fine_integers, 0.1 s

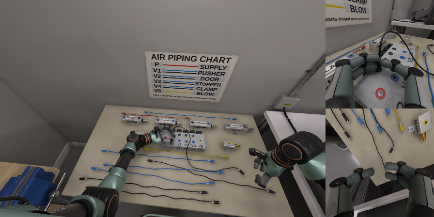R 345 -354 168, 1 0 -100, 91 -41 1, 21, tips 0 -19 129, 12 18 130, -12 18 130. L 570 -13 64, 48 -85 -19, -87 -49 0, 3, tips 0 10 130, 12 -9 130, -12 -12 132. Base. Camera 130 6 764, 66 7 -75, 10 -100 0
34509,-35356,16830,26334,17038,73,2053,0,-1937,12926,1152,1835,13039,-1152,1817,13046,56999,-1280,6449,17557,-10249,14439,321,0,965,13016,1152,-908,13035,-1151,-1225,13219,0,0,0

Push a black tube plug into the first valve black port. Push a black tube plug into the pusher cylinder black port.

34520,-35339,16812,26336,17036,62,2067,0,-1935,12929,1152,1842,13010,-1152,1818,13030,56573,-1057,5196,17687,-10262,14283,0,0,-716,11730,1151,397,12243,-1151,454,12135,-23,4,0
